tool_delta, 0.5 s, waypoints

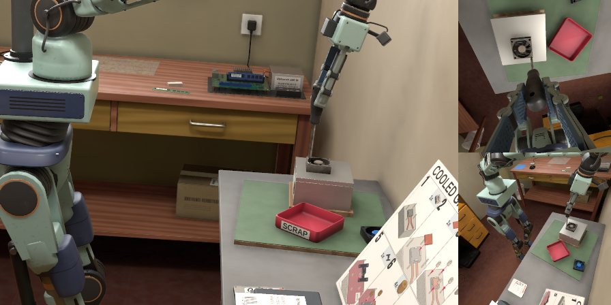R 241 434 1644, -26 97 -3, 10 0 -100, 30. Base. Camera 708, 3 34 94, 100 -8 0

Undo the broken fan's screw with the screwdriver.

R498501496504500513470 B500500500
